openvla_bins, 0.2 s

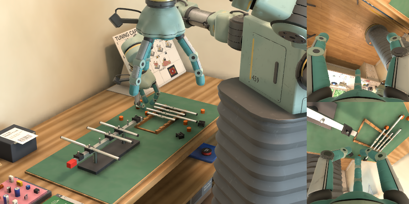R -21 0 1877, 17 75 64, 51 -62 59, 20, tips 0 -26 147, 12 7 147, -12 7 147. L 13 -51 1042, -1 92 40, -38 -37 85, 142, tips 0 82 147, 71 -41 147, -71 -41 147. Base. Camera 906, 1 -92 -40

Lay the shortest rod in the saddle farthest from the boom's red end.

147 130 162 128 128 128 36 128 128 128 128 128 128 128 128 128 128 128 128 128 128 128 255 128 128 128 128 128 128 128 128 128 128 128 128
